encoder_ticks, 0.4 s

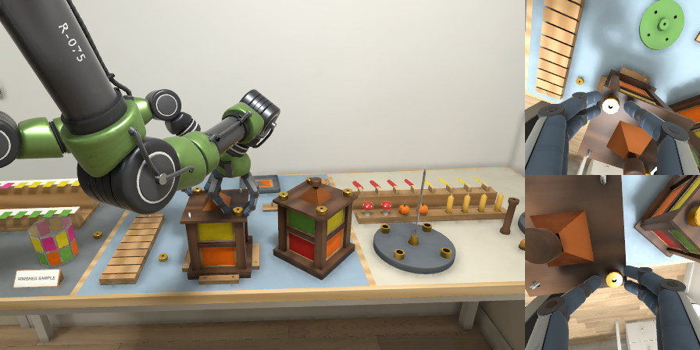R joints -11 12 83 34 -111 70, 494 -89 192, 3 -4 -100, 63 -77 5, 31, tips 0 -24 145, 12 24 147, -12 23 147. L joints -17 3 95 11 -62 161, 515 72 192, -5 3 -100, 83 -55 -5, 31, tips 0 25 145, 12 -24 146, -12 -23 147. Torso joints 844. Base. Camera -34 -633 624, 69 60 -42, 64 -77 -4
1923,2183,2997,2439,784,2843,31,0,-24,145,12,24,147,-12,23,147,1855,2080,3124,2175,1343,3883,31,0,25,145,12,-24,146,-12,-23,147,844,0,0,2048

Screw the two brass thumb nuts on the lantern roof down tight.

1923,2183,2995,2439,786,2844,12,0,-15,142,12,16,145,-12,16,145,1854,2081,3122,2175,1344,3884,9,0,14,145,12,-13,146,-12,-12,147,844,0,0,2048
